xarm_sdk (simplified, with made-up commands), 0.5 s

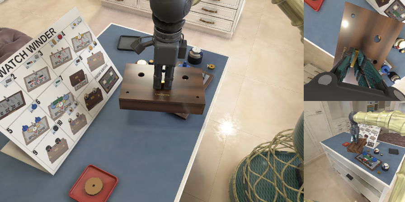R 742 36 181, 1 1 -100, -3 -100 -1, 12. Base. Camera 768 517 653, 0 -65 -76, -100 -4 3
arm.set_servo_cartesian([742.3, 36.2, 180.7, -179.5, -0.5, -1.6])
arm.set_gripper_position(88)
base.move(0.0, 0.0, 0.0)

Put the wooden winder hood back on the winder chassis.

arm.set_servo_cartesian([679.7, -56.5, 174.9, -179.9, -0.1, 41.9])
arm.set_gripper_position(1)
